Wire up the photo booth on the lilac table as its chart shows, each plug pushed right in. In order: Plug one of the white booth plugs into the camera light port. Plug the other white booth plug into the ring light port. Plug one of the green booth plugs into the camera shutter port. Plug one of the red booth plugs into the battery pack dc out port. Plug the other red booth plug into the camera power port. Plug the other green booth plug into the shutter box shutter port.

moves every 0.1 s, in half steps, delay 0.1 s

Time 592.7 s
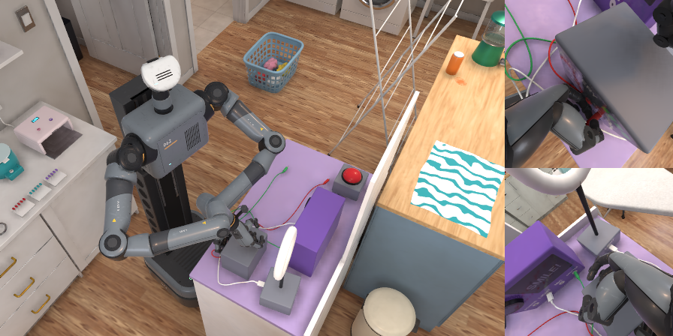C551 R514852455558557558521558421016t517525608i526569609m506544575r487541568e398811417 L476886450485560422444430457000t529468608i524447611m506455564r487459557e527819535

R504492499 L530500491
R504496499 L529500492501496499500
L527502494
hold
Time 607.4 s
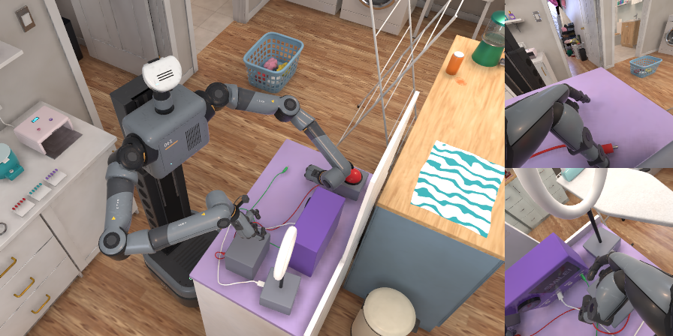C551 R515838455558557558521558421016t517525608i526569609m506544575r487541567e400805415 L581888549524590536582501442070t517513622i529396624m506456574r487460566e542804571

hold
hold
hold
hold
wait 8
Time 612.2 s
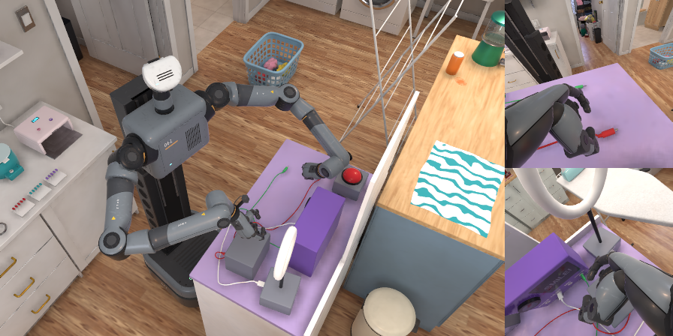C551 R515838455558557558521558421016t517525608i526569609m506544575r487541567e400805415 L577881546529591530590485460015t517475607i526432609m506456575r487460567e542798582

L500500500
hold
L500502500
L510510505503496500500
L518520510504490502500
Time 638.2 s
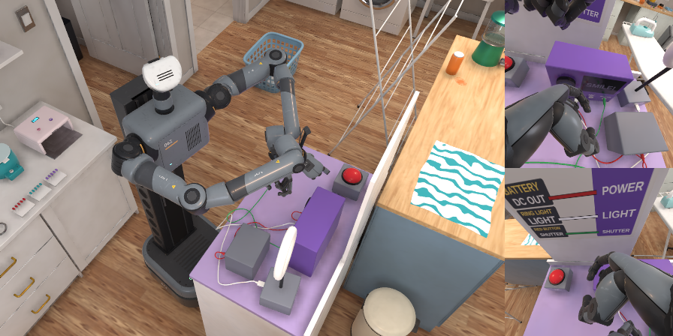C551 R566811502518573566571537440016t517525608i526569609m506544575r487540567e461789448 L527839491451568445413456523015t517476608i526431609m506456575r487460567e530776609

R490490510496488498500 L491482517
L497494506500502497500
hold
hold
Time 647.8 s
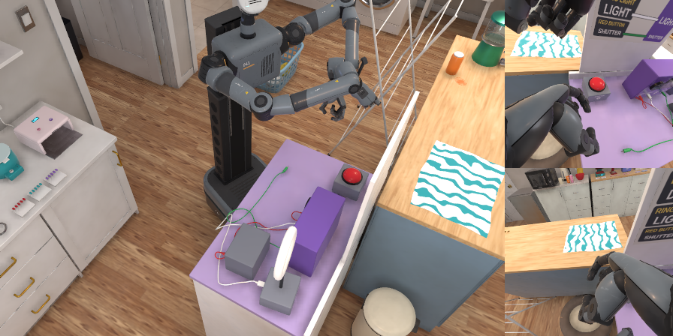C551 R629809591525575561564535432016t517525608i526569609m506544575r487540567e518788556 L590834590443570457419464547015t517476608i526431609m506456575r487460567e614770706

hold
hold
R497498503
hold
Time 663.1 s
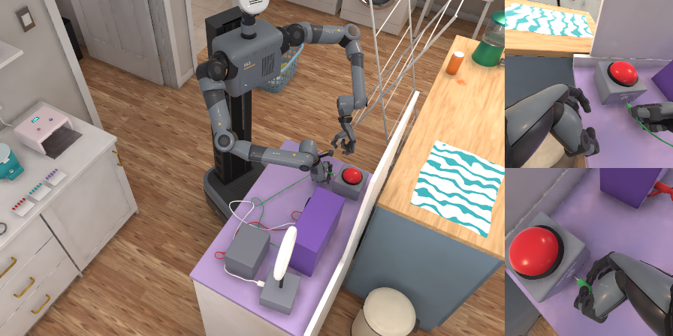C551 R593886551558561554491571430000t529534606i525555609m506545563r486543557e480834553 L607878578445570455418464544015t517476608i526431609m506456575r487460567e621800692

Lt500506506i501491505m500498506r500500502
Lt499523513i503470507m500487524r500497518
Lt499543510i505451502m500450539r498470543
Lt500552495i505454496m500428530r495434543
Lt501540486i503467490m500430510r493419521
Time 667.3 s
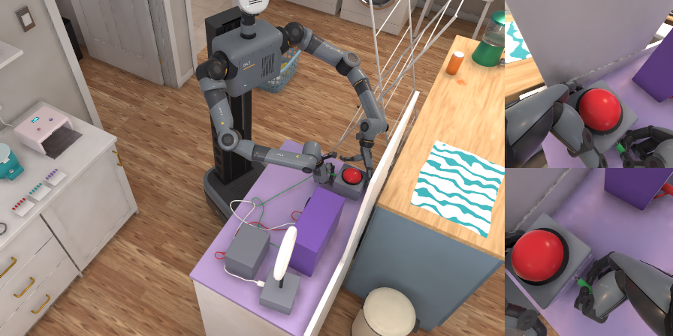C551 R596887550556561556490572431000t529534606i525555609m506545563r486543557e484832554 L618878545437576482438466571096t517537606i532370606m506369608r480370604e618813656

hold
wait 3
L504502499
hold
hold
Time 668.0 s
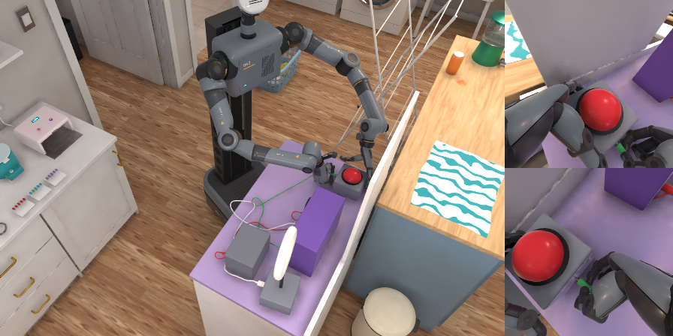C551 R596887550556561556490572431000t529534606i525555609m506545563r486543557e484832554 L618878545437576482438466571096t517537606i532370606m506369608r480370604e618813656

L500500500
hold
L500502500
R506498497 L499502501
R507498496 L496500504
R509500495 L496500504
R507500496
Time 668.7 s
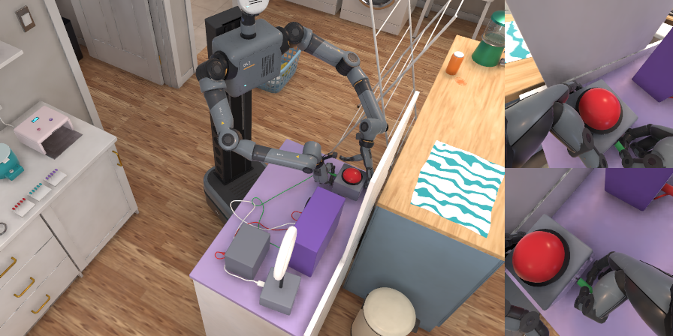C551 R597887550556561556490572431000t529534606i525555609m506545563r486543557e484832554 L618878545437576481438466571096t517537606i532370606m506369608r480370604e618813657

R509498495 L499500501
R510498496
L500502500
Li500502502
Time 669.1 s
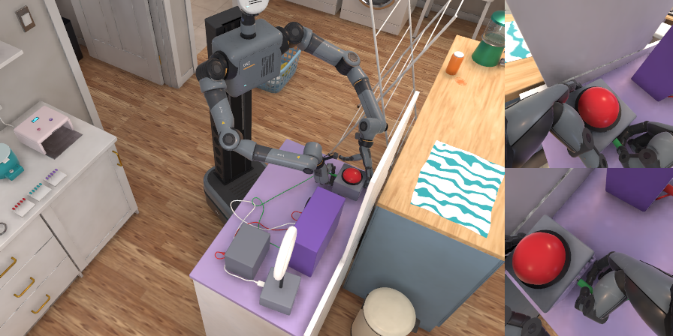C551 R597887549556562556490572431000t528533606i525555609m506545563r486543557e485832554 L617878546438576481438466571096t517537606i532369605m506369607r480370604e618813657

hold
Li500503502
R509496497 L499502501
R511496495 L496502501i500503502
R514496495 L494502503i500504503
R516496493 L493502504
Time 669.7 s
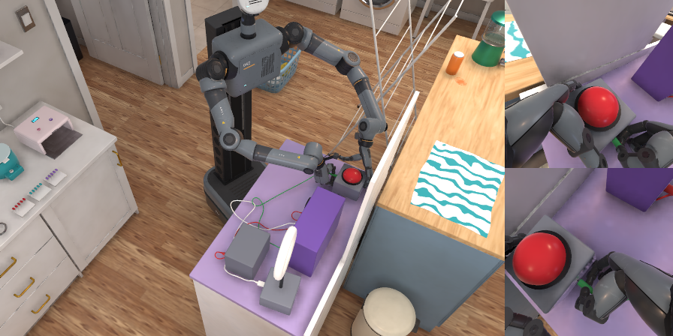C551 R597887549556562556490572431000t527533606i525555609m506545563r486543557e486832554 L617878546438576481438466571096t517537606i532368604m506368607r480370604e618813657

R516494493 L491502505
R516492493 L490502504i499507505m500502501
Li499508506
L487502504i499509507m500503502
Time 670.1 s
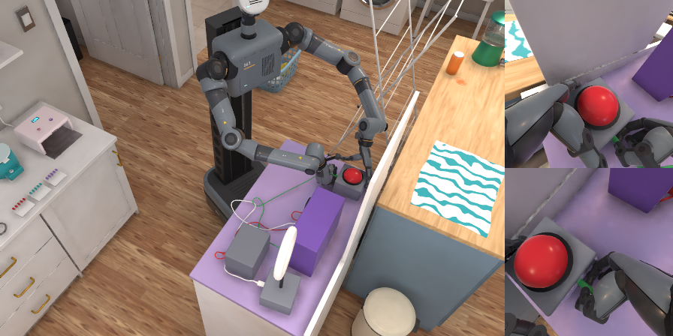C551 R599887548556562556490572431000t527533606i525554608m506545563r486543557e487831554 L617878546438576481437466570096t517537606i532367603m506367606r480369604e618812658

R509494497 Li499509507m500503502
Li499510508m500504502
Li499511508
Li499512508m500505502
R507494499 L490502501i499512508
R503494500 L497502497i499512508
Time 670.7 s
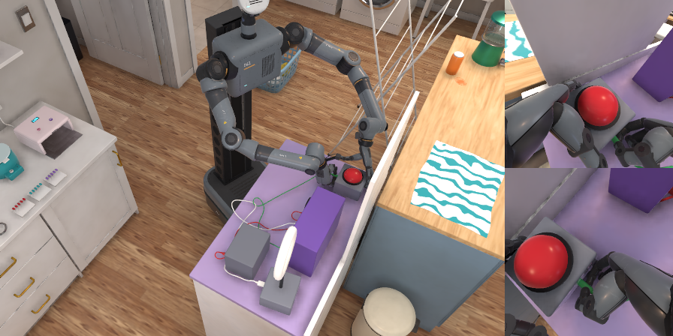C551 R599887548556562556489572431000t527533606i525554608m506545563r486543557e487831554 L617878546438576481437466570096t517537606i532367604m506368607r480369604e618812658

R500496503 L503502494i499512508m500504502
R496496504 L504502493
R494496505 L504502493m500499500
L502500496m500497499
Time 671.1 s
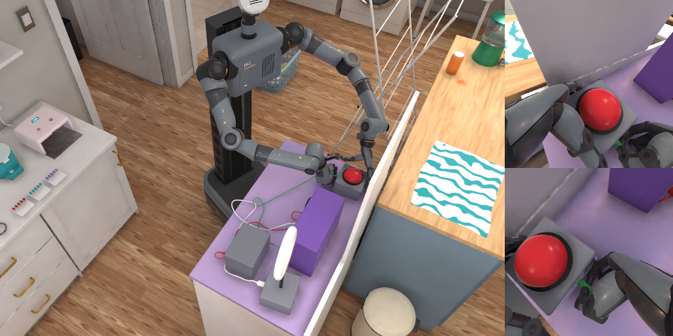C551 R599887548556561555490572431000t529533606i525555609m506545563r486543557e487831554 L619878545438576481437466570096t517537606i531374609m506372609r480369604e618813656

Li500502502
Li500500501
Li500498499
L499500501i500498498
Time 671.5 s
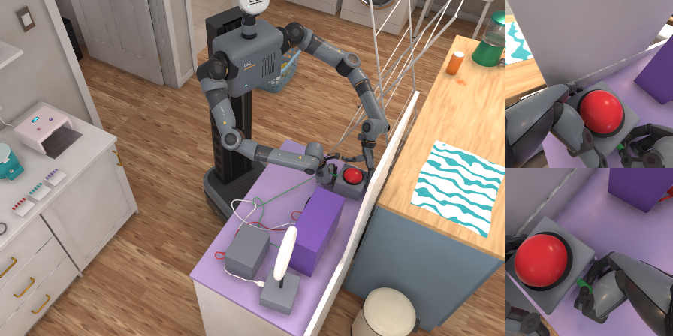C551 R599887548556562556490572431000t529533606i525555609m506545563r486543557e486831554 L620878544438576481438466571096t517537606i531376611m506369608r480369604e617813655

Li500497498
L499498501i500496497
Li500496497
hold
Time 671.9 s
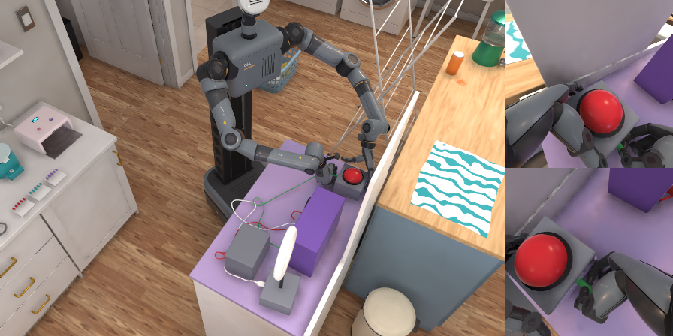C551 R599887548556561556490572431000t529533606i525555609m506545563r486543557e486831554 L620879544437576482438466571096t517537606i532372608m506369608r480369604e617813655

L497494503
L494494503
hold
L499498501
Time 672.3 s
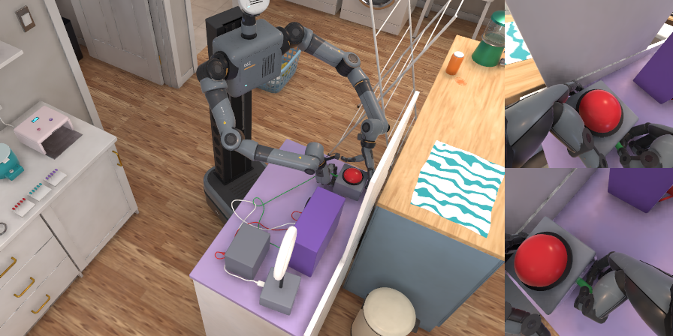C551 R599887548556561556490572431000t529533606i525555609m506545563r486543557e486831554 L619878544437576482438466571096t517537606i532371607m506369608r480369604e617813655

hold
Rt500516491i499483487
Rt500507497i500492495 L501496501
Rt500499500i500500501 L507492504
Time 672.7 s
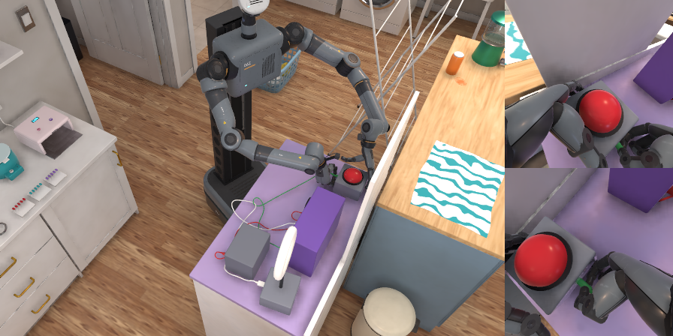C551 R599887548556561556490572431000t529533606i525555609m506545563r486543557e486831554 L620878544437576482438466571096t517537606i532371607m506369608r480369604e617813655

Rt500499500i500501500 L514486512
R496500504t500498500i500501500 L519478523
R494496503t500498500i500501499 L524466537
R490492501t499495500i500504499m500500501 L527454546
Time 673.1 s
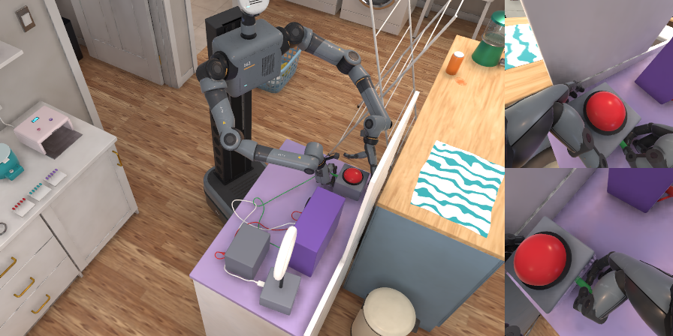C551 R598886549556561556490572431003t529531606i525557610m506545563r486543557e486831554 L623874548437576482438466571096t517537606i532371607m506369608r480369604e619812658

R486484497t494490502i501513499m500499505r500499505 L523444553
R482474492t491493502i501514499m500498507 L515436557
R476460489t491497501i501509499m500499508r500499505 L504432560
R471448489t494501500i500501500m500500506r500499505e472492485 L490432562
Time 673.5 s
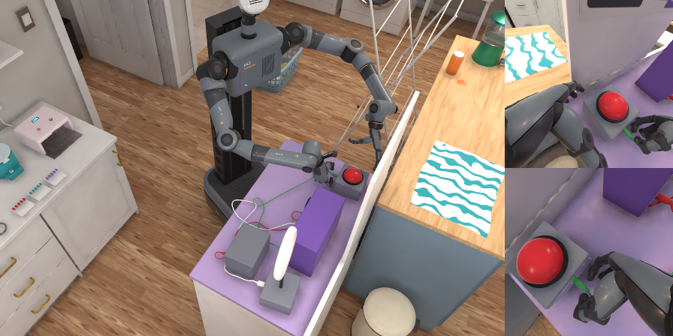C551 R595882548556561556490572431017t523523608i526570608m506543569r487542561e483831552 L627862560438576481438467571096t517537606i532371607m506369608r480369604e622805670

R462434498m500501504r500499505e462492483 L474434563
R453422509t498500500r500499504e457486480 L464440564
R444420520e450482479 L454450562
R436422528m500500501e445484483 L449460559
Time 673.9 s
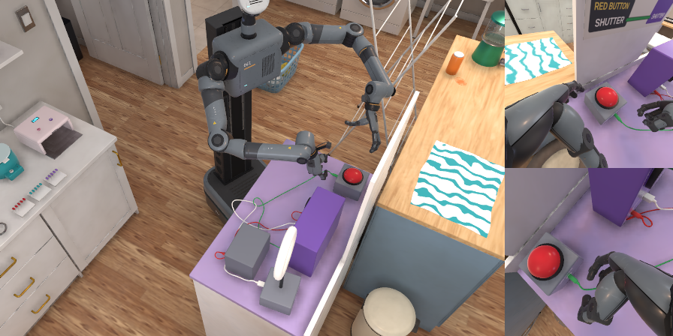C551 R587869547556561555490572431016t518524607i526569609m506544574r487540566e475829548 L623849572438576481437467571096t517537606i532371606m506369608r480369604e623794686

R433434534e445490489 L449468551
R435446534e446490493 L455478543
R444462531e453492497 L465486530
R455474526e463494499 L477492519
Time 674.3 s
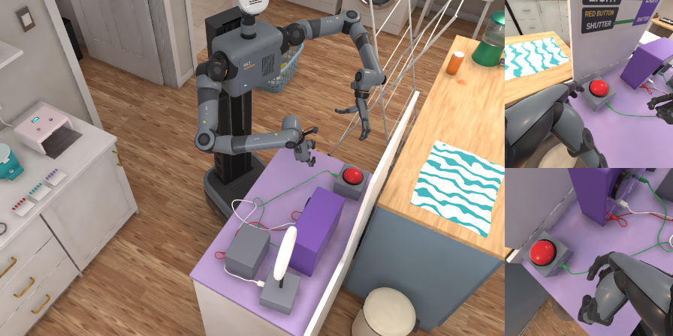C551 R573854554556561555490571431016t518524608i526569609m506544575r487540566e462826545 L612842583438576481438467571096t517537606i532371606m506369608r480369604e620785698

R474488516e479498501 L488496511
hold
R500500500
hold
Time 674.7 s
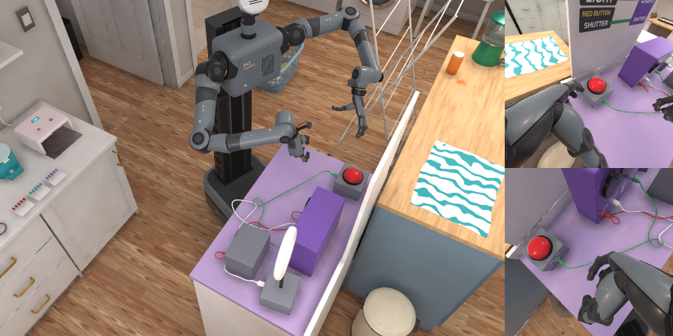C551 R567851558556561556490572431016t518524608i526569609m506544575r487540566e457825545 L609841586437576481438466571096t517537606i532371606m506369608r480369604e619782700

R500498500499500501500
hold
L500500500
L501502499
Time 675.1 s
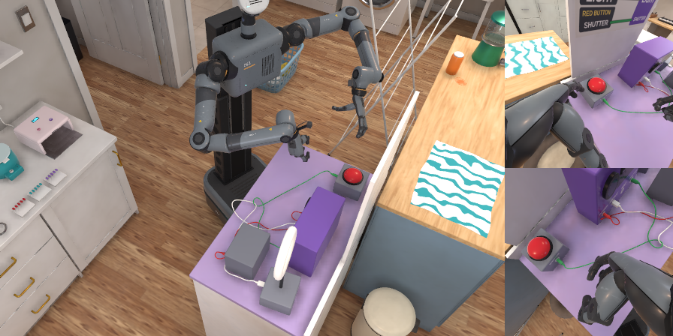C551 R567850558556562555490571431016t518524608i526569609m506544575r487540566e457825545 L609841586437576481438466571096t517537606i532371606m506369608r480369604e619782700

hold
hold
hold
hold
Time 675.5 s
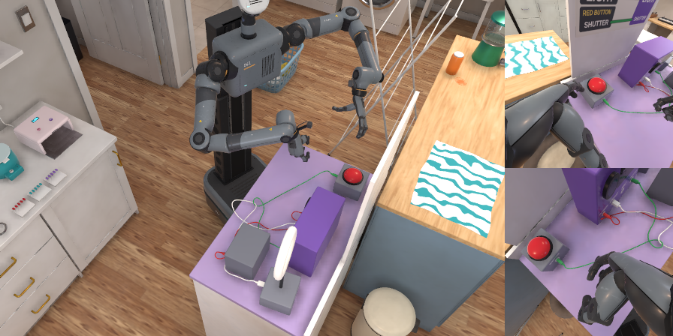C551 R567850557556562555490571431016t518524608i526569609m506544575r487540566e457825545 L609841586437576481438466571096t517537606i532371606m506369608r480369604e619782700

hold
hold
hold
hold
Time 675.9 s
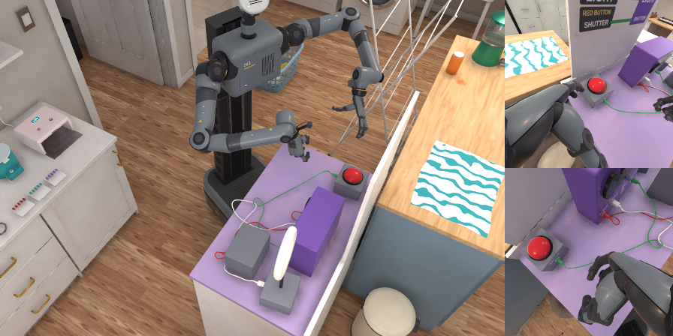C551 R567850558556562555490571431016t518524608i526569609m506544575r487540566e457825545 L609841586437576481438466571096t517537606i532371606m506369608r480369604e619782700

hold
hold
hold
hold
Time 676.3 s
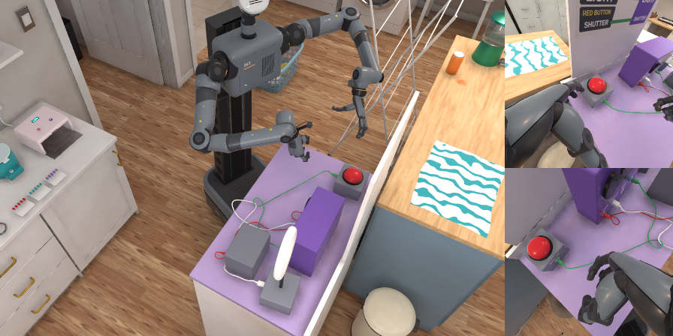C551 R567850558556562555490571431016t518524608i526569609m506544575r487540566e457825545 L609841586437576481438466571096t517537606i532371606m506369608r480369604e619782700

done
